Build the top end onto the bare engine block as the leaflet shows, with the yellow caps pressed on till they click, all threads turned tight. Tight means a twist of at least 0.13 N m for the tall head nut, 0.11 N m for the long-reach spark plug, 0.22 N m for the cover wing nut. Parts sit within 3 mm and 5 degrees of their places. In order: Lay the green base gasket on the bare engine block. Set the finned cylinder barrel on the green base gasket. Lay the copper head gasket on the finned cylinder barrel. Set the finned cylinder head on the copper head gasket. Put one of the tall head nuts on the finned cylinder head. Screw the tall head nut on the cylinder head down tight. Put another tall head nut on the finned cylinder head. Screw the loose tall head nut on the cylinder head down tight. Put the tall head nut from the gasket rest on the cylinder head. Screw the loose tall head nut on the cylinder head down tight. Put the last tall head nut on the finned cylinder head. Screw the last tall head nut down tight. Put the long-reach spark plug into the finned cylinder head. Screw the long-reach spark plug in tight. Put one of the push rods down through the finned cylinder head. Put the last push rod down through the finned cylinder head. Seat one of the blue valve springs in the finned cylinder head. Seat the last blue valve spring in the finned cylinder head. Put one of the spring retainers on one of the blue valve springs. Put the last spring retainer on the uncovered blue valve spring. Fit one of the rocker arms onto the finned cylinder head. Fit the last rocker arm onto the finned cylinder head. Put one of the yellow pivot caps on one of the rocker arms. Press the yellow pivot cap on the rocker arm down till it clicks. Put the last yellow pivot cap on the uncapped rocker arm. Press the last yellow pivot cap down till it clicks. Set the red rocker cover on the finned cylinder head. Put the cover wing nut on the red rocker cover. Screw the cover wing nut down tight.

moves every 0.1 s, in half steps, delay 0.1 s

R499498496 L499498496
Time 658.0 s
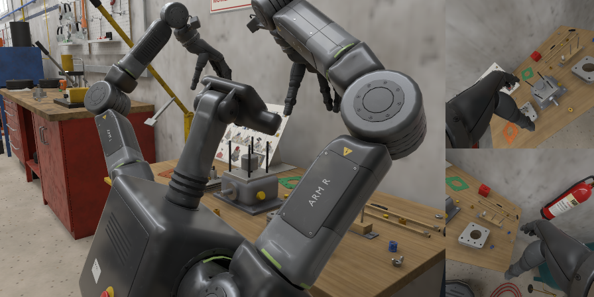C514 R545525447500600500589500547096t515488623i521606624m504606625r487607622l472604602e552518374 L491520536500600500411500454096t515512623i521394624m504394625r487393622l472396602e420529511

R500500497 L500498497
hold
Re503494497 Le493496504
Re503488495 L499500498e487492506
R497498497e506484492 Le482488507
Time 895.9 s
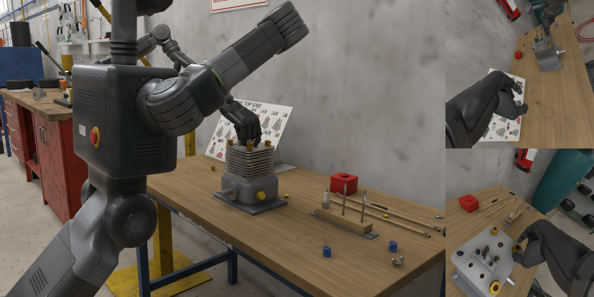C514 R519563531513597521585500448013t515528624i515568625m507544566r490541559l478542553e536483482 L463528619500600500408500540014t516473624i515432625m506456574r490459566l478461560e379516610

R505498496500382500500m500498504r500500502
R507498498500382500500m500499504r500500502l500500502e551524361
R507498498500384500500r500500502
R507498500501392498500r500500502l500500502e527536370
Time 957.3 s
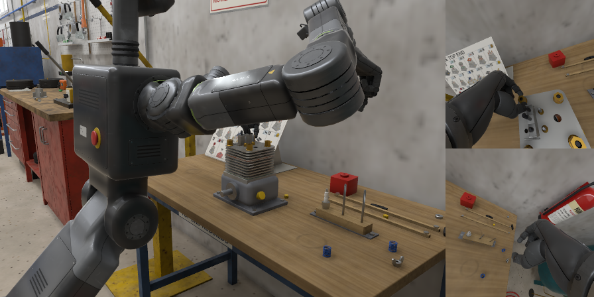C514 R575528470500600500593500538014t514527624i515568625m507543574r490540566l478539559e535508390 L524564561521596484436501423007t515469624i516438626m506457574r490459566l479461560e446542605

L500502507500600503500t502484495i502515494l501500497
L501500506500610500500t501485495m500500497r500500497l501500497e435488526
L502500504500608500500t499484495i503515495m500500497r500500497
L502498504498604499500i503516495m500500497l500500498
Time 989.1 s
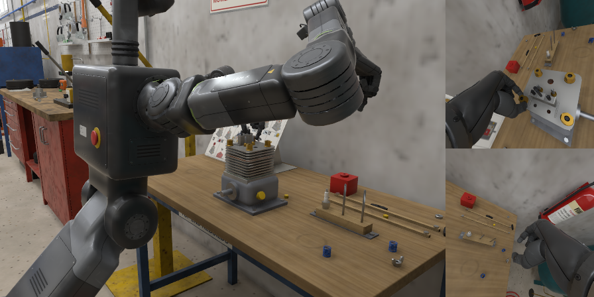C514 R575528471500600500593500538014t514527624i515568625m507543574r490540566l478539559e535508390 L524564561498599486401500510006t515468624i516439626m506456574r490460566l479461559e436540610

Lt502482494i504521492m500500498r500499498l500499498
Lt503470487i506532484m500500497r500500497
Lt504467484i506535480m500500497r500500497l501500497
Lt504466484i505535480m500500497r500500497l501500498
Li506535481m500500497r500500497l501499498
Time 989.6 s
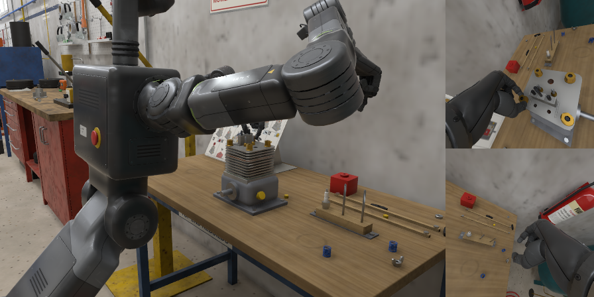C514 R575528471500600500593500538014t514527624i515568625m507543574r490540566l478539559e535508390 L524565562498599486401500510003t515466624i516441625m506456571r490460563l479461557e436540610

Lm500500497r500500497l500500498
Lm500500497r500500497l500500498
hold
Lm500500497r500499497l500499498
hold
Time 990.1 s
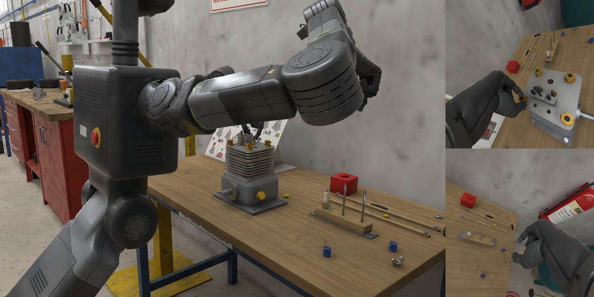C514 R575528471500600500593500538014t514527624i515568625m507543574r490540566l478539559e535508390 L524564561498599486401500510003t515466624i516441626m506456567r490460559l479460554e436540610

Lm500500497l500499498
hold
Lm500499498r499499499l500499499
L496498499500504500500
L497498500500514500500
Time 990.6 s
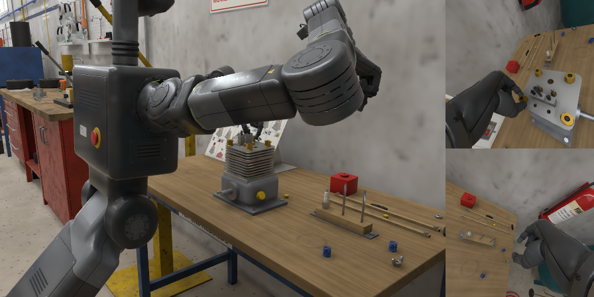C514 R575528471500600500593500538014t514527624i515568625m507543574r490540566l478539559e535508390 L524564561498599486401500510003t515466624i516441626m506455564r490459557l478459551e436540610

L497498500500520500500r500498499
L497498500498524499500
L497498500498524499500
L496498499500524500500
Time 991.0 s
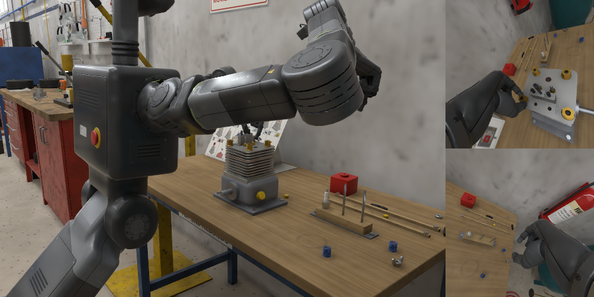C514 R575528471500600500593500538014t514527624i515568625m507543574r490540566l478539559e535508390 L524564562497599486403500524004t517466624i516441626m506455563r490457556l478458551e436541609

L497498498500524500500
L497498498500524500500
L496498499500524500500
L497498498500524500500t499467484
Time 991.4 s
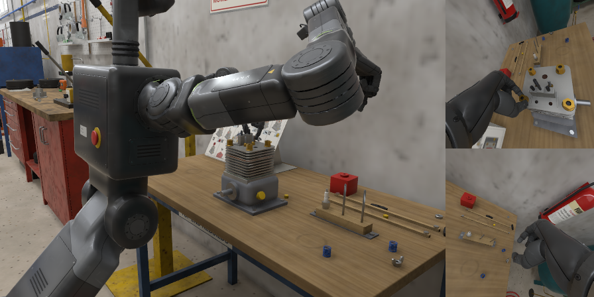C514 R575528471500600499593500538014t514527624i515568625m507543574r490540566l478539559e535508390 L524565562495599486407500537003t519466624i516441626m506455563r490457556l478458551e437541609

L497498498500524500500
L495496496500524500500
L495496496500520500500
Lt494468484
